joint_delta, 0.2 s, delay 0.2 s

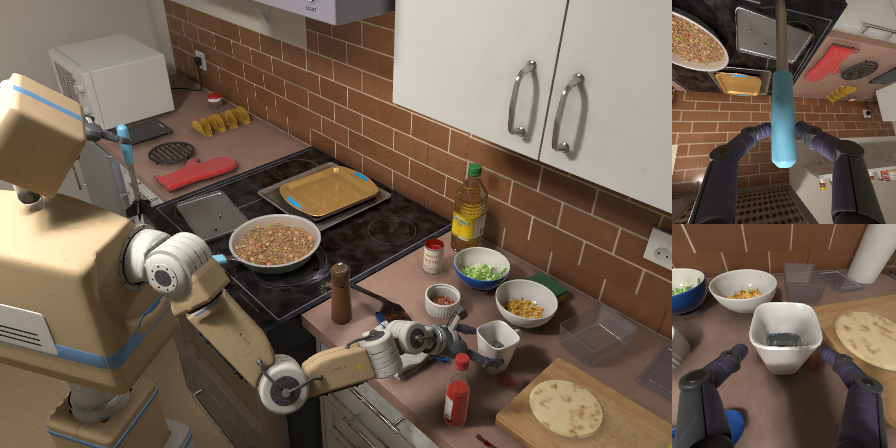R joints -9 35 51 77 -22 -32 125, 323 -816 988, 58 -65 -48, -74 -67 0, 84, tips 0 -50 146, 0 50 147. L joints 129 44 -106 120 -58 -18 58, 517 199 1280, 79 -25 -57, 30 95 0, 22, tips 0 19 145, 0 -19 146. Torso joints 611. Base. Camera -653 -816 1946, 78 27 -56, 31 -95 -3

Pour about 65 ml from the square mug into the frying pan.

R566530447378553548462499t500500500i500501499 L501501500501499500501485t500471485i500544472 B500500500
